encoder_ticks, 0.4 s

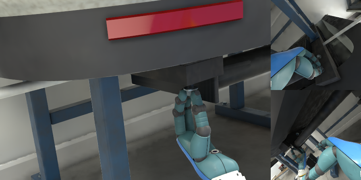R joints -26 18 -35 123 85 -15 6, 346 47 97, 12 99 0, 99 -12 0, 96, tips 15 -12 123, 21 106 124, 4 106 125. L joints 4 40 -45 90 47 80 159, 451 245 173, 0 0 100, -97 25 0, 8, tips 15 -36 124, 23 -58 125, 6 -60 126. Torso joints 110. Base. Camera 8 667 363, 79 -56 -27, -60 -80 -11
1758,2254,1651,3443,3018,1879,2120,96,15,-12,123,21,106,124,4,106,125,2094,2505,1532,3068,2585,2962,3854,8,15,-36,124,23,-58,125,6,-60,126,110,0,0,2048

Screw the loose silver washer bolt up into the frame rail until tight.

1758,2254,1651,3443,3016,1879,2122,96,15,-12,123,21,106,125,4,106,125,2079,2224,1712,2979,2611,3065,3341,0,17,-56,116,22,-50,122,6,-47,120,110,0,0,2048
